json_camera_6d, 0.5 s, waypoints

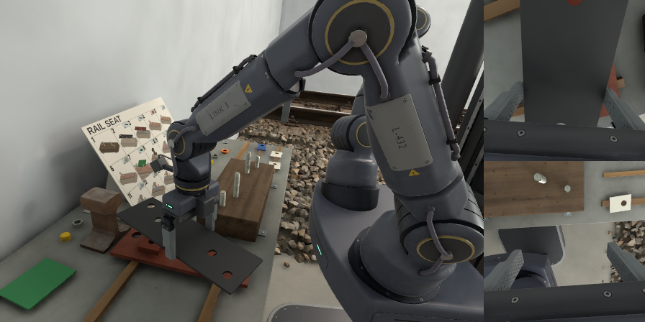R 144 -156 917, -8 91 42, 20 -40 90, 110. L -105 161 588, -8 91 41, 58 -29 76, 103. Base. Camera 514, 8 -91 -42
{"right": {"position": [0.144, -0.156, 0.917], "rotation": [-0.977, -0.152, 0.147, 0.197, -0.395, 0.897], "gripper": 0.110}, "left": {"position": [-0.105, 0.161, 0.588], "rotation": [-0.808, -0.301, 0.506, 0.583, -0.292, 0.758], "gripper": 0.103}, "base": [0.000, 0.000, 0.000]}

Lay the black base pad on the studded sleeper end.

{"right": {"position": [0.144, -0.156, 0.917], "rotation": [-0.977, -0.153, 0.147, 0.197, -0.395, 0.897], "gripper": 0.110}, "left": {"position": [-0.047, 0.049, 0.713], "rotation": [-0.325, -0.418, 0.848, 0.942, -0.065, 0.329], "gripper": 0.093}, "base": [0.000, 0.000, 0.000]}
